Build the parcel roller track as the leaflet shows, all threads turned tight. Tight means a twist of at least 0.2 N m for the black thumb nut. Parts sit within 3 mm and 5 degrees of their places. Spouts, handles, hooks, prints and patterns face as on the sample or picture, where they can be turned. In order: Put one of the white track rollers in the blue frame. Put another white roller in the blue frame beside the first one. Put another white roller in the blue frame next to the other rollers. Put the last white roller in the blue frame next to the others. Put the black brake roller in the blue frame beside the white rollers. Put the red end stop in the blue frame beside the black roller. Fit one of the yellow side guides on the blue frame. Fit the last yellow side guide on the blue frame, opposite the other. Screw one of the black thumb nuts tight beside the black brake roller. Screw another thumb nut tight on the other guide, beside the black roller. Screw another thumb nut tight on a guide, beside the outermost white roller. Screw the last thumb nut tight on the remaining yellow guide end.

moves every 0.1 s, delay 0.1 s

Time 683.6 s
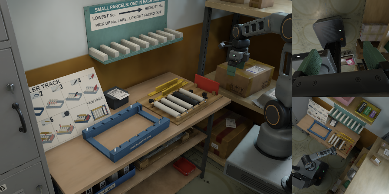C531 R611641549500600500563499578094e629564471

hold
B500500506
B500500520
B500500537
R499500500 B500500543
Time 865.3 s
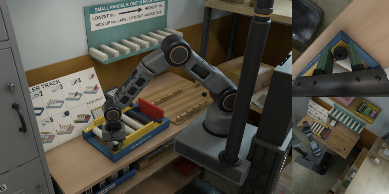C531 R467698473499600501401500484036e527589482

R500500500500500500493
hold
R500500500500500500493
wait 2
R500500500500522500500
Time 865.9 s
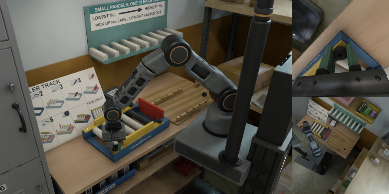C531 R467698473499600501401499484028e527589482

R500500500500544500500
R500500500500555500500
R500500500500555500500
R500500500500555500500
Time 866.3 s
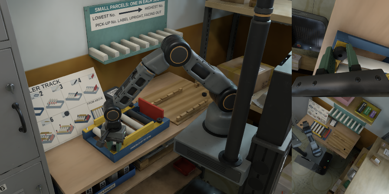C531 R467698473500600501406499534028e527589482

R500500500500555500500
R500500500500555500500
R500500500500555501500
R500500500500555501500
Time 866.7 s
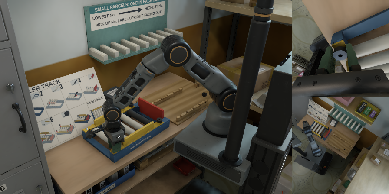C531 R467698473500600501458499591028e527589482

R500500500500555500500
R500500500500555500500
R500500500500555501500
R500500500500555500500
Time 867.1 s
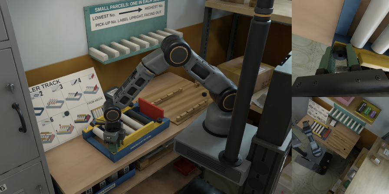C531 R467698473500600500535500594028e527589482

R500500500500555500500
R500500500500555500500
R500500500500555500500
R500500500500555500500
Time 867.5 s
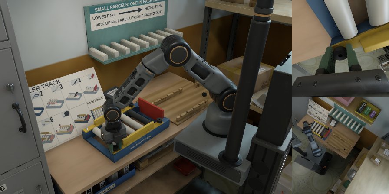C531 R467698473500600500591500541028e527589482

R500500500500555500500
R500500500500555500500
R500500500500555500500
R500500500500555500500
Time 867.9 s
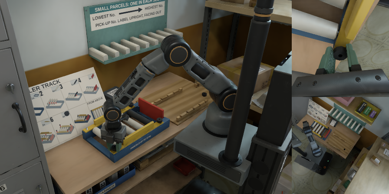C531 R467698473500600500593500464028e527589482

R500500500500553500510
R500500500500540500508
R500500500500525500500
R500500500500512500500
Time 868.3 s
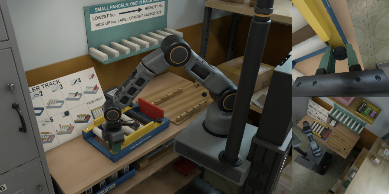C531 R467698473500600500547500412028e527589482

hold
hold
hold
hold
R500500501500478500500
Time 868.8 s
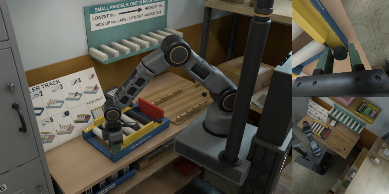C531 R467698473500600500538500407036e527589482

R500500501500456500500
R500500500500446500500
R500499500500446500500
R500499500500446500500
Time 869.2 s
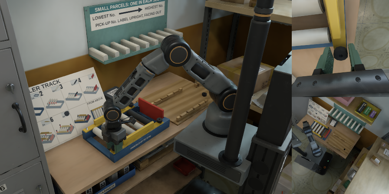C531 R467698473500600500583500444036e527589483

R500500500500446500500
R500500500500446500500
R500500500500446500500
R500500500500446500500
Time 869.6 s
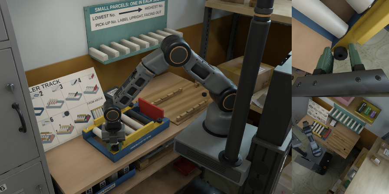C531 R467698473500600500598500518036e527589482

R501500500500446500500
R500500500500445500500
R500499500500445500500
R500500500500446500500
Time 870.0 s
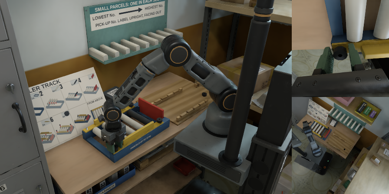C531 R467698473500600500556500583036e527589482

R500500500500446500500
R500500500500446500500
R500500500500446500500
R500500500500446500500
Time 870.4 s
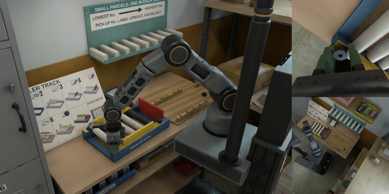C531 R467698473499600500482500598036e527589482

R500500501500446500500
R500500501500445500500
R500499500500445500500
R501499500500446500500
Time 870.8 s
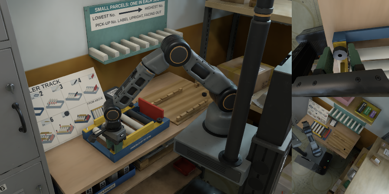C531 R467698473500600500418500557036e527589483

R500500500500449500493
R500500500500461500500
R500500500500475500500
R500500500500488500500
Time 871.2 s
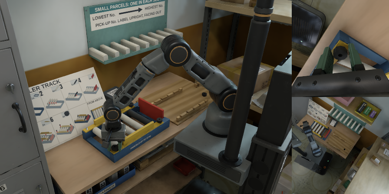C531 R467698473500600500400500497036e527589483

R500500500
R500500500500500500493
hold
R500500500500500500493
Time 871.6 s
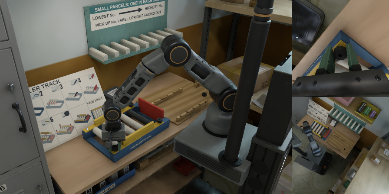C531 R467698473500600500400500490028e527589483

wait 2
R500500500500523500500
R500500500500546500500
R500500500500557500500
R500500500500557500500
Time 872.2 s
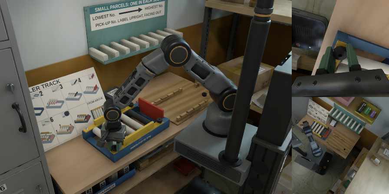C531 R467698473500600500405500531028e527589483

R500500500500557500500
R500500500500557500500
R500500500500557500500
R500500500500557500500
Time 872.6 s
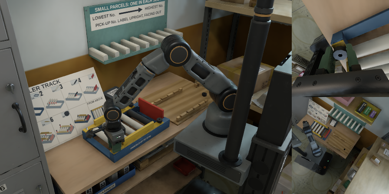C531 R467698473500600500458500591028e527589483

R500500500500557500500
R500500500500558500500
R500500500500558500500
R500500500500557500500
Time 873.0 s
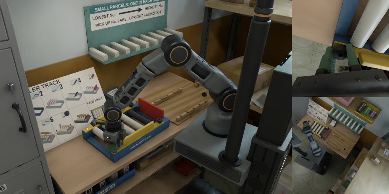C531 R467698473499600500539500592028e527589482

R500500501500557500500
R500500501500557500500
R500500501500558500500
R500500501500557500500
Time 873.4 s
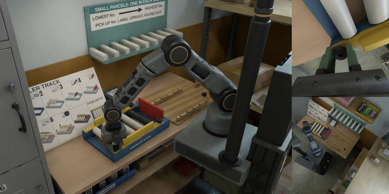C531 R467698473499600500593501536028e527589482

R501500500500550500500
R500500500500541500500
R500500500500531500500
R500500500500522500500
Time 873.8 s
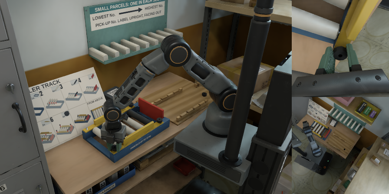C531 R467698473500600501596500472028e527589482

R500500500500513500500
R500500500500506500500
hold
hold
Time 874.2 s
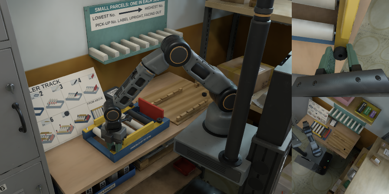C531 R467698473500600501591500458029e527589482

R500500500500502500510
R500500500500501500509
hold
hold
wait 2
